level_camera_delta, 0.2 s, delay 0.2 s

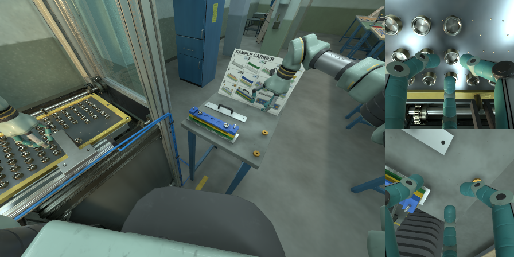R 331 371 494, -11 99 8, 79 14 -59, 48, tips 0 -47 147, 21 12 147, -21 13 146. L -638 449 332, 0 100 0, 11 0 99, 32, tips 0 24 147, 21 -12 147, -21 -12 146. Base. Head 8 47. Camera 531, 0 73 68, 100 0 0

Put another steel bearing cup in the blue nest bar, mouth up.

R500499500500500500501t500500500i500500499m500500500 L503500500500500500501t500500500i500500500m500500500 B500500500 E499500
